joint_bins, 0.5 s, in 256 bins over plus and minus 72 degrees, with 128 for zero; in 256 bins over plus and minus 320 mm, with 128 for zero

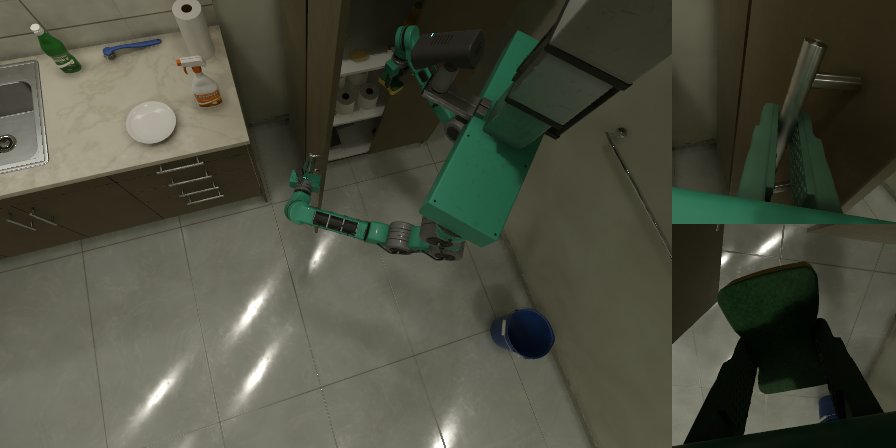R joints 19 -33 78 71 112 157 115, 385 -368 118, 0 0 -100, -37 -93 0, 46. L joints 15 -27 64 55 114 -105 125, 493 120 135, 31 -94 -16, -95 -32 0, 12. Torso joints 379. Base. Camera 198 667 1392, 6 -28 -96, -87 -49 9

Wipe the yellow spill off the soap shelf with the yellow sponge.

128 128 128 128 128 128 128 107 128 127 128 128 128 128 128 1 128 129 128 128
